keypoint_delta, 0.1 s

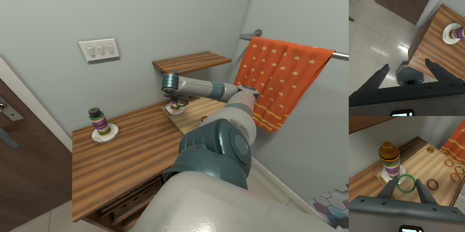R 45 450 650, 24 76 60, 93 0 -37, 65. L -493 299 156, 0 100 0, 40 0 92, 128. Base. Head -66 41. Camera 604, 0 66 75, 100 0 0

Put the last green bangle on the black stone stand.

R441478492488500496484502513 L500500500500500500500500500 B500500500
